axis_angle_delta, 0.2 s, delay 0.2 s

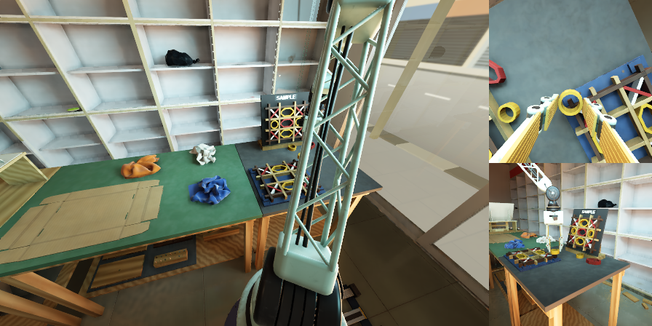R 311 -701 102, 1 -2 -100, -35 94 -2, 57. Base. Camera 37 145 651, 52 -59 -61, -75 -66 0

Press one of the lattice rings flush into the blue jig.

position: -3.5 8.5 -0.3; rotation: 0.69 0.29 0.66 1.9; gripper: 4.9
base: 0.0 0.0 0.0
